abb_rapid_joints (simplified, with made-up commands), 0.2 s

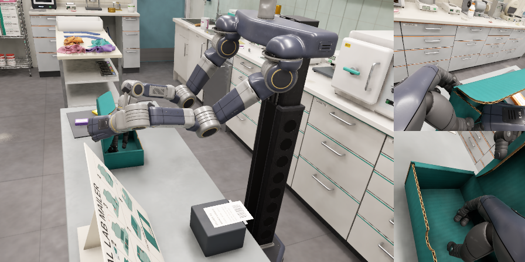R joints 9 37 -34 75 32 -71 -19, 569 -28 878, 0 0 -100, 71 70 0, 38, tips 15 20 124, 24 73 125, 6 73 125, -10 40 66, -21 40 60. L joints -22 51 45 68 22 -87 -7, 631 46 1006, -12 -75 -65, -99 16 -1, 33, tips 15 -9 124, 24 -59 126, 6 -56 126, -10 -40 66, -21 -39 60. Torso joints 609. Base. Camera 692 1060 1519, -33 -83 -46, -94 34 7
T_ROB_R: MoveAbsJ [8.5,37.5,-33.7,75.2,32.4,-71.4,-19.2], v10, fine, tool0;
T_ROB_R: g_MoveTo 37.7;
T_ROB_R: Set_thumb [15.1,20.5,124.5];
T_ROB_R: Set_index [23.6,73.3,125.4];
T_ROB_R: Set_middle [5.8,73.1,125.0];
T_ROB_R: Set_ring [-9.9,40.3,66.2];
T_ROB_R: Set_little [-20.8,39.6,59.7];
T_ROB_L: MoveAbsJ [-21.6,51.1,45.3,68.2,21.7,-86.7,-6.9], v10, fine, tool0;
T_ROB_L: g_MoveTo 33.3;
T_ROB_L: Set_thumb [14.6,-9.3,124.3];
T_ROB_L: Set_index [23.6,-59.0,125.8];
T_ROB_L: Set_middle [6.1,-56.2,126.1];
T_ROB_L: Set_ring [-9.9,-40.4,66.2];
T_ROB_L: Set_little [-21.5,-39.2,59.8];
Set_torso [609.4];
Set_base [0.0,0.0,0.0];

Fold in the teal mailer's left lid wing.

T_ROB_R: MoveAbsJ [8.5,36.6,-34.0,74.5,31.9,-70.8,-19.2], v40, fine, tool0;
T_ROB_R: g_MoveTo 40.3;
T_ROB_R: Set_thumb [18.5,18.2,125.0];
T_ROB_R: Set_index [23.6,74.0,124.6];
T_ROB_R: Set_ring [-9.9,40.4,65.3];
T_ROB_R: Set_little [-20.5,39.7,59.7];
T_ROB_L: MoveAbsJ [-21.6,51.2,45.3,68.0,21.6,-86.5,-6.8], v10, fine, tool0;
T_ROB_L: g_MoveTo 13.2;
T_ROB_L: Set_thumb [15.5,-30.3,122.3];
T_ROB_L: Set_index [22.6,-49.0,122.8];
T_ROB_L: Set_middle [6.1,-49.2,122.1];
T_ROB_L: Set_ring [-9.9,-40.4,64.2];
T_ROB_L: Set_little [-21.5,-39.2,58.8];
Set_base [0.0,0.1,0.0];
